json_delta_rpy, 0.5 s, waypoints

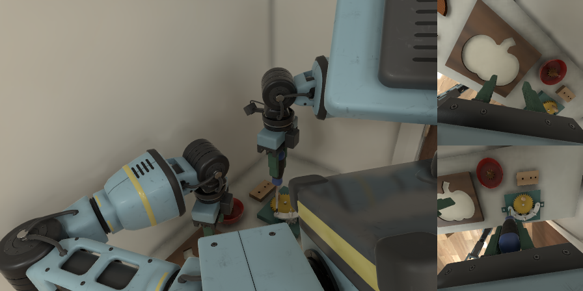R 486 95 197, 1 0 -100, 72 -69 1, 29. L 403 269 118, 9 0 -100, 90 -42 9, 54. Base. Camera -118 282 695, 83 -7 -56, -15 -98 -9

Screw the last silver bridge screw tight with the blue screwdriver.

{"right": {"position": {"x": 2.0, "y": -0.4, "z": 0.6}, "rotation": {"roll": -0.1, "pitch": 0.2, "yaw": 67.1}, "grip": 0.00}, "left": {"position": {"x": 0.0, "y": -0.3, "z": 0.1}}}
